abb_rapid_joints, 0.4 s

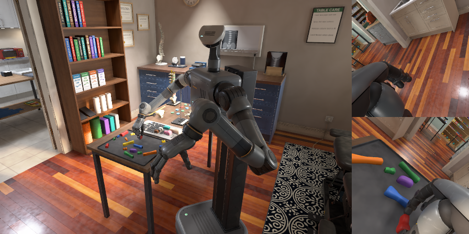R joints -15 74 -24 81 -52 37 92, 400 -448 62, -1 -1 -100, 73 68 -1, 14, tips 17 25 124, 25 66 125, 6 44 63, -13 42 57. L joints -7 48 37 133 60 -99 11, 422 455 399, 0 0 -100, -100 0 0, 96, tips 17 13 122, 29 -106 123, 6 -107 125, -18 -107 121. Torso joints 728. Base. Camera 586 1006 833, -28 -87 -39, -95 31 -1
T_ROB_R: MoveAbsJ [-15.0,74.3,-23.6,80.9,-51.6,36.7,91.5], vmax, fine, tool0;
T_ROB_R: g_MoveTo 13.6;
T_ROB_R: Set_thumb [16.6,25.0,123.6];
T_ROB_R: Set_index [25.2,65.9,124.8];
T_ROB_R: Set_middle [5.6,44.2,63.2];
T_ROB_R: Set_ring [-13.5,42.2,57.2];
T_ROB_L: MoveAbsJ [-7.1,48.2,37.1,133.0,60.3,-99.1,11.3], vmax, fine, tool0;
T_ROB_L: g_MoveTo 96.0;
T_ROB_L: Set_thumb [16.9,12.7,122.0];
T_ROB_L: Set_index [29.1,-106.0,123.5];
T_ROB_L: Set_middle [5.6,-106.9,124.6];
T_ROB_L: Set_ring [-18.0,-107.0,121.0];
Set_torso [728.4];
Set_base [0.0,0.0,0.0];

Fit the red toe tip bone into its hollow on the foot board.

T_ROB_R: MoveAbsJ [-25.1,77.7,-20.1,82.6,-44.5,16.2,110.0], vmax, fine, tool0;
T_ROB_R: g_MoveTo 0.0;
T_ROB_R: Set_thumb [18.9,36.0,121.4];
T_ROB_R: Set_index [24.2,55.7,121.8];
T_ROB_R: Set_middle [5.6,44.2,63.1];
T_ROB_R: Set_ring [-13.3,41.8,57.4];
T_ROB_L: MoveAbsJ [-7.0,48.2,37.0,133.0,60.3,-99.0,11.3], vmax, fine, tool0;
Set_base [-0.3,0.0,0.0];
